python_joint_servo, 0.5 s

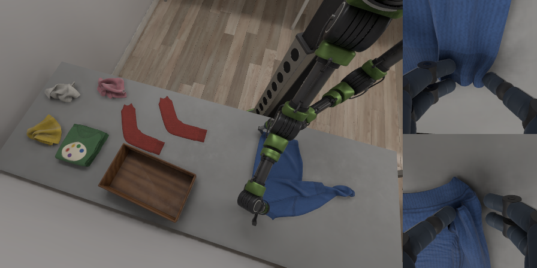R joints 44 27 54 39 -89 76, 504 -539 806, 0 0 -100, -55 -83 0, 31, tips 0 -24 145, 12 23 147, -12 24 147. L joints -76 16 70 33 -61 122, 161 -306 806, 0 0 -100, -55 -83 0, 29, tips 0 23 145, 12 -24 147, -12 -22 146. Torso joints 699. Base. Camera 405 -787 1835, -32 11 -94, 30 95 1
right.servo_j([0.774, 0.469, 0.941, 0.683, -1.561, 1.320])
right.gripper.move(0.031)
right.move_thumb(0.000, -0.024, 0.145)
right.move_index(0.012, 0.023, 0.147)
right.move_middle(-0.012, 0.024, 0.147)
left.servo_j([-1.323, 0.286, 1.214, 0.574, -1.062, 2.134])
left.gripper.move(0.029)
left.move_thumb(0.000, 0.023, 0.145)
left.move_index(0.012, -0.024, 0.147)
left.move_middle(-0.012, -0.022, 0.146)
torso.move(0.699)
base.move(0.000, 0.000, 0.000)

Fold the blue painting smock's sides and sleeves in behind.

right.servo_j([0.777, 0.470, 0.937, 0.682, -1.562, 1.316])
right.gripper.move(0.046)
right.move_thumb(0.000, -0.033, 0.145)
right.move_index(0.012, 0.032, 0.147)
right.move_middle(-0.012, 0.031, 0.146)
left.servo_j([-1.327, 0.289, 1.210, 0.573, -1.060, 2.137])
left.gripper.move(0.047)
left.move_thumb(0.000, 0.033, 0.145)
left.move_index(0.012, -0.032, 0.146)
left.move_middle(-0.012, -0.031, 0.146)
